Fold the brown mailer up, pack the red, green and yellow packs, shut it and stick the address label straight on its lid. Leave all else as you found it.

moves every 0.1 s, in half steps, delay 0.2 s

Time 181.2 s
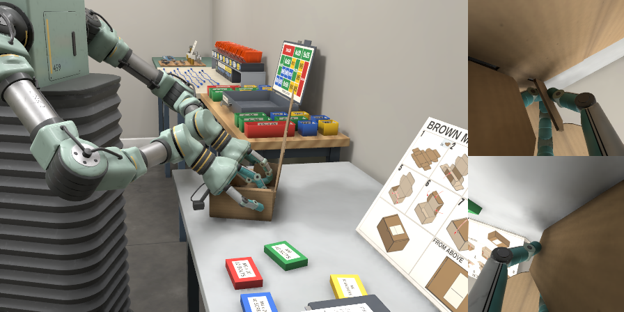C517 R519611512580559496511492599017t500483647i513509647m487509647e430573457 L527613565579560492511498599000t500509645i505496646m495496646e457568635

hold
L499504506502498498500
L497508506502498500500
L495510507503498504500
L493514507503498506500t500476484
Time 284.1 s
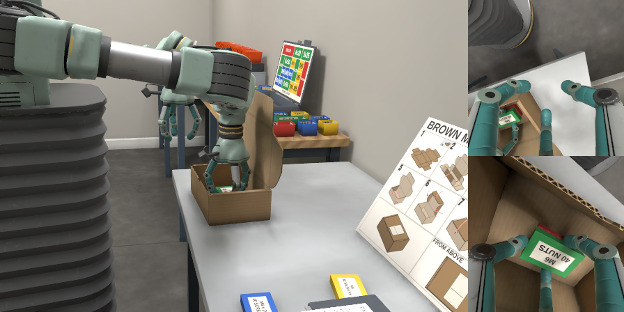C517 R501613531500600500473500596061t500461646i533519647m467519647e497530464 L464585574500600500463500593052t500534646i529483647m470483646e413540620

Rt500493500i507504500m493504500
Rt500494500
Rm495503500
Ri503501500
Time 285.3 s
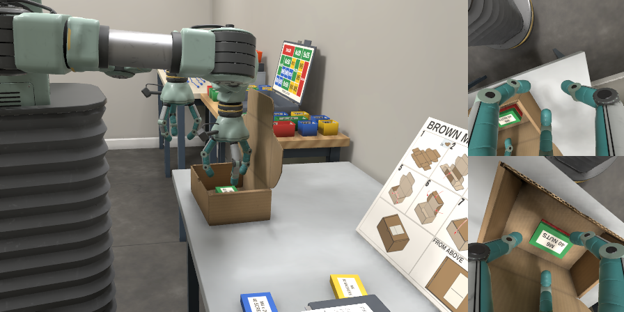C517 R501595527500600500473500596079t500453646i541523647m459524647e500518459 L464585574500600500463500593052t500534646i529483647m470483646e413540620

R523472370500506500500
R528488363500510500500
R532496365500512500500
R545498369500512500500
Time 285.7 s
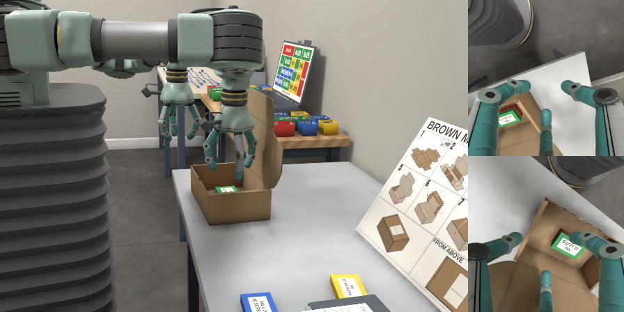C517 R504589509500600500476500597079t500453646i541523647m459524647e501513440 L464585574500600500463500593052t500534646i529483647m470483646e413540620

R560498375498510500500
R571498382498510500500
R578498385498510500500
R580498385500510500500
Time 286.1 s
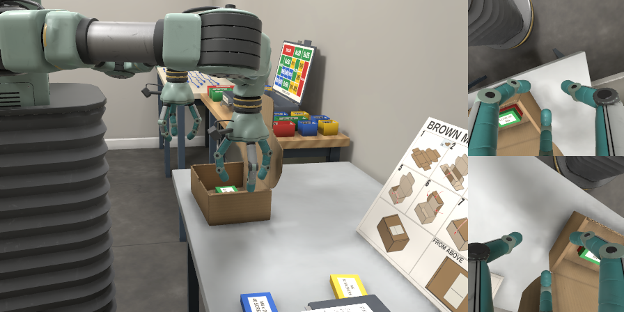C517 R513589489500600500482500598079t500453646i541523647m459524647e498513422 L464585574500600500463500593052t500534646i529483647m470483646e413540620

R581498384500510500500
R581498384500510500500
R580498387500510500500
R580498387500508500500
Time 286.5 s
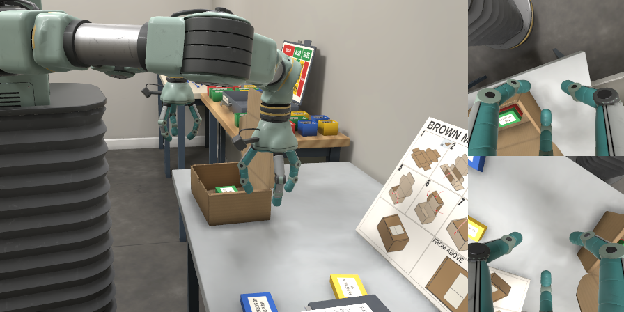C517 R526589471500600500487500599079t500453646i541523647m459524647e495514410 L464585574500600500463500593052t500534646i529483647m470483646e413540620

R580496387500508498500
R580496387500510498500
R580498387500510498500
R576512391498510500500
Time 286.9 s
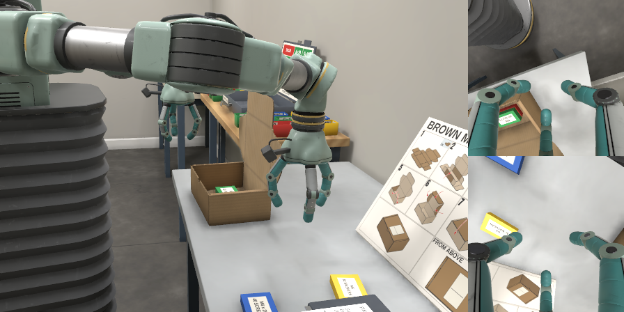C517 R539589454500600501492499600079t500453646i541523647m459524647e492516403 L464585574500600500463500593052t500534646i529483647m470483646e413540620

R571528398498508498500
R563556409498508498500
R554572422500508498500
R535562447
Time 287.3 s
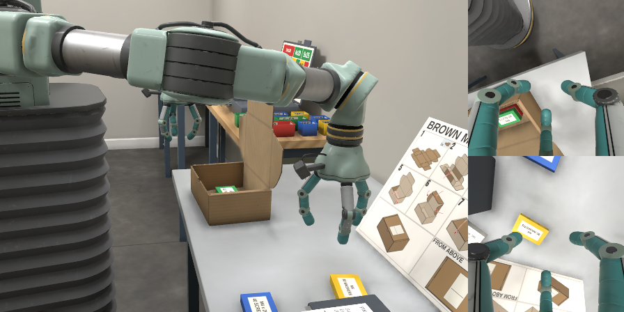C517 R552593437499600500497500600079t500453646i541523647m459524647e491520403 L464585574500600500463500593052t500534646i529483647m470483646e413540620

R518536469
hold
hold
hold
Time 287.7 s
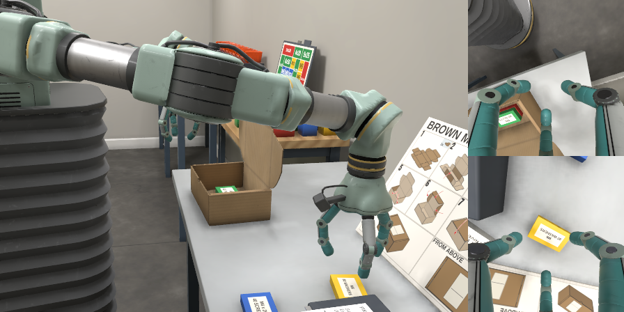C517 R557601430500600500499500600079t500453646i541523647m459524647e492525405 L464585574500600500463500593052t500534646i529483647m470483646e413540620

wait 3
R496496503
R497496504
hold
hold
